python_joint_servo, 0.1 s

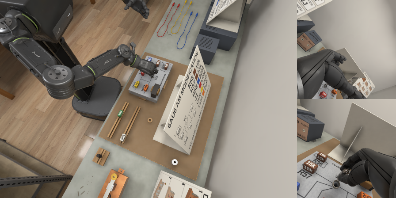R joints 87 35 -108 102 28 -56 108, 608 -85 114, 25 23 -94, 96 -17 21, 10, tips 13 25 105, 20 46 106, 5 49 105, -9 36 47, -18 35 43. L joints 28 54 -32 131 39 -24 128, 492 85 327, 17 -98 12, -97 -14 19, 81, tips 13 10 103, 18 -89 104, 3 -89 105, -11 -90 102, -24 -88 86. Torso joints 767. Base. Camera 714 -563 820, -12 40 -91, 97 23 -2
right.servo_j([1.524, 0.616, -1.892, 1.772, 0.483, -0.980, 1.891])
right.gripper.move(0.010)
right.move_thumb(0.013, 0.025, 0.105)
right.move_index(0.020, 0.046, 0.106)
right.move_middle(0.005, 0.049, 0.105)
right.move_ring(-0.009, 0.036, 0.047)
right.move_little(-0.018, 0.035, 0.043)
left.servo_j([0.493, 0.949, -0.554, 2.288, 0.680, -0.422, 2.240])
left.gripper.move(0.081)
left.move_thumb(0.013, 0.010, 0.103)
left.move_index(0.018, -0.089, 0.104)
left.move_middle(0.003, -0.089, 0.105)
left.move_ring(-0.011, -0.090, 0.102)
left.move_little(-0.024, -0.088, 0.086)
torso.move(0.767)
base.move(0.000, 0.000, 0.000)

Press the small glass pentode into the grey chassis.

right.servo_j([1.505, 0.611, -1.892, 1.763, 0.461, -0.976, 1.900])
right.gripper.move(0.000)
right.move_thumb(0.014, 0.038, 0.101)
right.move_index(0.019, 0.039, 0.103)
right.move_middle(0.005, 0.043, 0.103)
right.move_ring(-0.009, 0.035, 0.048)
left.servo_j([0.492, 0.949, -0.554, 2.288, 0.680, -0.421, 2.239])
